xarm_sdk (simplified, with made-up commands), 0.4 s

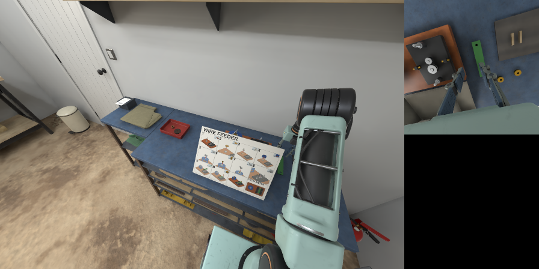R 629 -98 894, 2 0 -100, -2 -100 0, 44. Base. Camera -5 165 1542, 65 26 -71, 37 -93 0
arm.set_servo_cartesian([628.6, -97.7, 893.9, -179.8, -1.4, -1.2])
arm.set_gripper_position(271)
base.move(0.0, 0.0, 0.0)

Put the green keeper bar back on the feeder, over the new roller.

arm.set_servo_cartesian([622.5, -130.4, 846.9, -180.0, -0.2, -1.2])
base.move(0.0, 0.2, 0.0)
